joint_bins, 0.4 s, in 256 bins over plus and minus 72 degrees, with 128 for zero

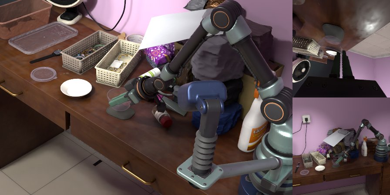R joints -6 39 114 -21 -11, 550 55 816, 74 7 -67, -22 97 -14, 5. Camera -311 1000 1737, 50 -65 -57, -76 -65 7

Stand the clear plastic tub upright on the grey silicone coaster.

128 133 127 124 128 0
